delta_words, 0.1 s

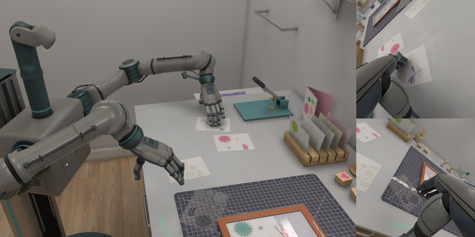R -62 597 690, 0 100 0, 100 0 1, 93, tips 15 -10 122, 21 103 119, 4 105 123, -13 105 119, -28 102 98. L 100 726 1207, -3 99 11, -23 -12 97, 93, tips 15 37 105, 21 -131 99, 4 -132 102, -13 -132 99, -32 -124 76. Camera 1508, -1 52 85, 100 2 0

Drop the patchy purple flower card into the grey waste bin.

R right 0 L left 1 down 1 away 8 ccw 1t500500501i500500500m501501500r500499500l500500500
